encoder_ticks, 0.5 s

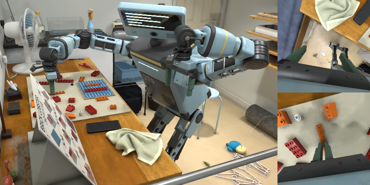R joints 135 33 -108 71 -75 86 -131, 621 -257 28, 0 0 -100, -23 -97 0, 9. L joints 37 121 22 116 131 -100 34, 333 384 227, 0 0 -100, 0 -100 0, 110. Torso joints 379. Base. Camera 1057 1035 645, -57 -71 -42, -79 61 5
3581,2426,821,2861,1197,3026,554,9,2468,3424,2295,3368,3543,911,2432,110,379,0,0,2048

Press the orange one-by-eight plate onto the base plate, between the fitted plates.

3654,2470,824,2970,1226,3064,617,0,2468,3424,2294,3369,3543,911,2433,110,380,0,0,2048
